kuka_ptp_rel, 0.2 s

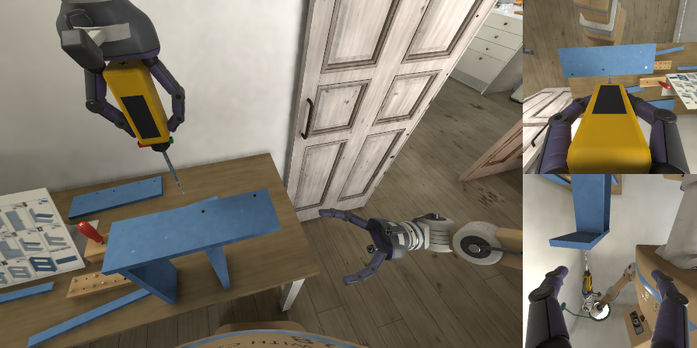R joints 48 63 -97 97 4 63 -45, 272 -167 342, -10 99 8, -100 -10 -1, 126, tips 0 -71 146, 0 72 146. L joints 150 7 -124 87 -72 61 84, 361 147 579, -2 -1 -100, -22 98 0, 35, tips 0 26 145, 0 -25 146. Torso joints 699. Base. Camera 92 -7 766, 66 -2 -75, -4 -100 0

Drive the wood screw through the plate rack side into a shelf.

R: PTP_REL {A1 3.16, A2 -6.70, A3 -1.73, A4 -0.28, A5 -3.90, A6 -8.46, A7 -1.29}
L: PTP_REL {A1 -5.03, A2 1.34, A3 4.47, A4 5.16, A5 2.82, A6 -6.94, A7 7.97}
L: GRIP(19.9)
SET_torso({t1 1.0})
